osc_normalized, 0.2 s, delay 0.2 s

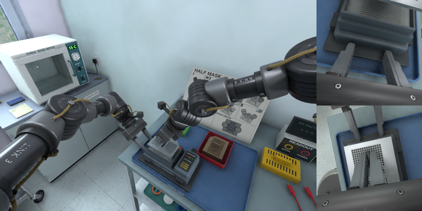R 564 31 980, 24 42 -88, 86 -51 -1, 5. L 600 88 889, -39 -67 -64, -86 51 0, 49. Base. Camera 134 6 1479, 79 6 -61, 7 -100 0

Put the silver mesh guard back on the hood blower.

[-0.003, 0.003, 0.001, 0.000, 0.000, 0.000, 1.00, 0.000, 0.000, 0.000, 0.000, 0.000, 0.000, 0.11, 0.000, 0.000, 0.000]
